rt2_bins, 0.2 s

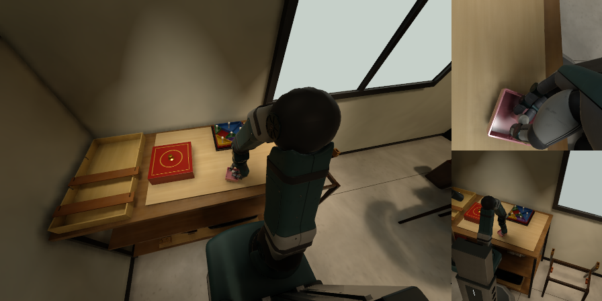R 428 23 73, 41 44 -80, -55 -58 -60, 12, tips 15 31 124, 24 57 126, 6 59 125. Base. Camera 16 156 731, 64 -14 -75, -22 -98 0

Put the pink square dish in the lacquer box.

0 129 128 148 128 128 128 229 128 128 128 128 128 128 128 128 128 128 128 128
